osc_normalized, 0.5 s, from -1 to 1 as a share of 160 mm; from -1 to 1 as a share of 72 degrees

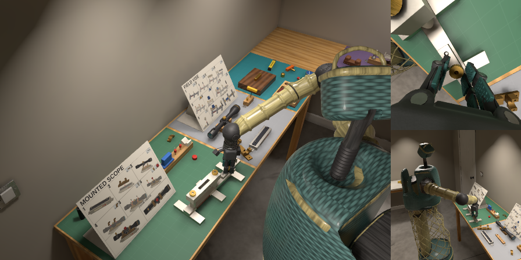R 613 -169 72, 0 0 -100, 81 -58 0, 37. Base. Camera -196 679 1347, 59 -46 -66, -61 -79 1

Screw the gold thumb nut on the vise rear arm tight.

[0.000, -0.002, 0.003, 0.000, 0.000, -0.031, 1.00, 0.000, 0.000, 0.000]
